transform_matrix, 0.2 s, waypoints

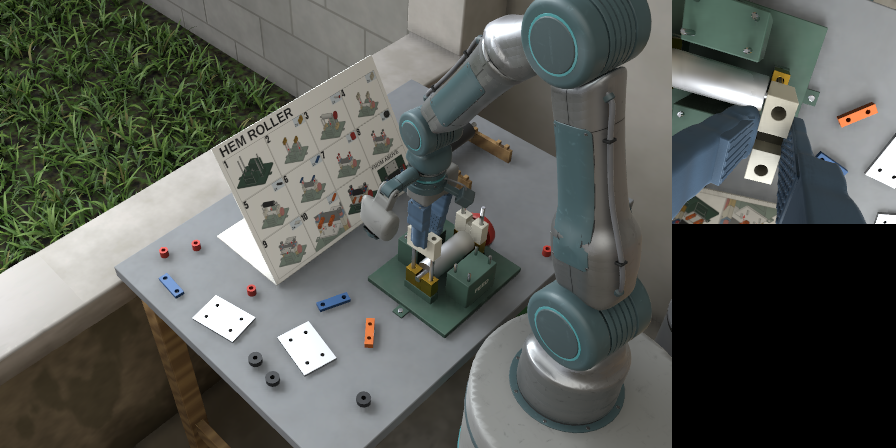R 380 -19 172, 0 2 -100, -9 100 2, 19. Base. Camera -291 669 1189, 56 -42 -72, -62 -78 -3
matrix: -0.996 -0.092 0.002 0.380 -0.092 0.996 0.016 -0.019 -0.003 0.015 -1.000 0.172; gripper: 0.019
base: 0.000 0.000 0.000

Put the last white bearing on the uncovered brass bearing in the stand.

matrix: -0.996 -0.091 0.002 0.381 -0.091 0.996 0.014 -0.020 -0.003 0.013 -1.000 0.134; gripper: 0.000
